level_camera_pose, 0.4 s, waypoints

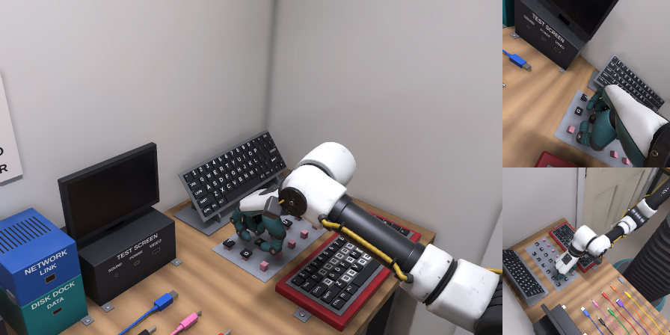R 36 528 648, -1 100 1, -77 -1 64, 13, tips 17 27 106, 17 67 108, 6 43 74, -10 40 66, -21 39 59. Base. Camera 1360, 3 49 87, 100 -5 0
R509632412499600501423499564013t500500500i500500500m500500500r500500500l500500500 B500500500

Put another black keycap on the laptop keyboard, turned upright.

R505636413500600500423500564013
